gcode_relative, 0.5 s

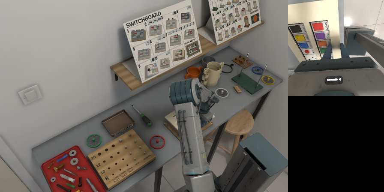R -279 -395 85, 0 1 -100, -12 99 1, 28. Base. Camera 376 156 1182, -33 -59 -74, -88 48 0

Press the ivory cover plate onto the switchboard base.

G91 G1 X0.2 Y0.2 Z-1.0 A0.9 B0.4 C0.0 S42.6
